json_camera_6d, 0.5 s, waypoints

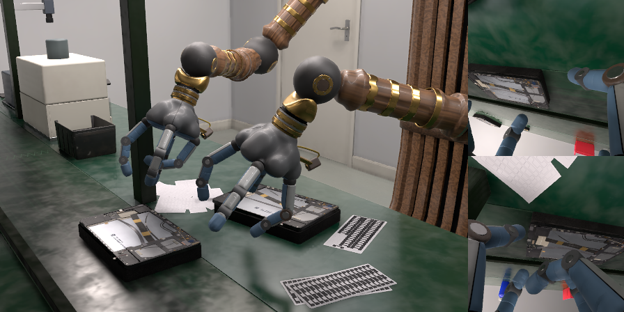R -179 48 1152, -36 93 -8, 10 -5 -99, 89, tips 0 -55 179, -22 0 138, 0 54 179, -54 0 179. L -4 101 968, -52 82 25, 82 56 -11, 95, tips 0 57 179, 146 0 157, 0 -58 179, -146 0 157. Camera 478, -1 -96 -29
{"right": {"position": [-0.179, 0.048, 1.152], "rotation": [0.928, 0.364, 0.073, 0.097, -0.047, -0.994], "gripper": 0.089, "thumb": [0.000, -0.055, 0.179], "index": [-0.022, 0.000, 0.138], "middle": [0.000, 0.054, 0.179], "ring": [-0.054, 0.000, 0.179]}, "left": {"position": [-0.004, 0.101, 0.968], "rotation": [0.230, -0.142, 0.963, 0.822, 0.558, -0.113], "gripper": 0.095, "thumb": [0.000, 0.057, 0.179], "index": [0.146, 0.000, 0.157], "middle": [0.000, -0.058, 0.179], "ring": [-0.146, 0.000, 0.157]}}

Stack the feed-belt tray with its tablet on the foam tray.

{"right": {"position": [-0.256, 0.069, 1.116], "rotation": [0.852, 0.508, -0.131, -0.030, -0.202, -0.979], "gripper": 0.090, "thumb": [0.000, -0.055, 0.179], "index": [-0.022, 0.000, 0.138], "middle": [0.000, 0.055, 0.179], "ring": [-0.055, 0.000, 0.179]}, "left": {"position": [-0.116, 0.109, 0.931], "rotation": [0.018, -0.174, 0.985, 0.687, 0.717, 0.114], "gripper": 0.095, "thumb": [0.000, 0.057, 0.178], "index": [0.146, 0.000, 0.157], "middle": [0.000, -0.058, 0.179], "ring": [-0.145, 0.000, 0.158]}}
